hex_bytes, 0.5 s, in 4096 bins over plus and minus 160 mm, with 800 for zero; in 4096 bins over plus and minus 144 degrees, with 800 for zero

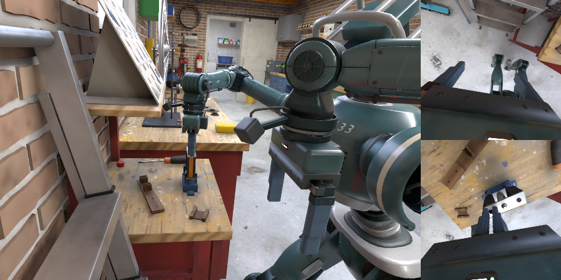R -40 301 785, 0 100 0, 7 0 100, 9. L 128 217 328, 0 100 0, -13 0 99, 110. Base. Camera 444, 2 32 95, 100 -6 0

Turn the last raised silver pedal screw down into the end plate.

8007FE7FC801800B82FFF800800800800800800000800800800
